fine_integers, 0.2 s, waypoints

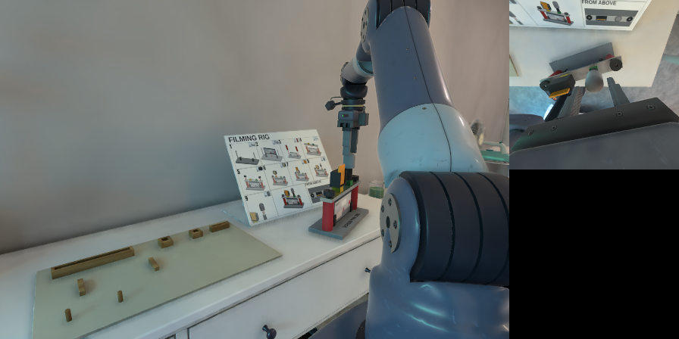R 474 -415 1135, 0 0 -100, 28 -96 0, 50. Base. Camera -45 331 1263, 79 -58 -21, -59 -80 -1
47447,-41486,113507,-31093,-4454,-69,4985,0,0,0

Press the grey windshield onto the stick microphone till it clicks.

47168,-41222,116628,-31212,-4466,-187,4985,-2,-30,0
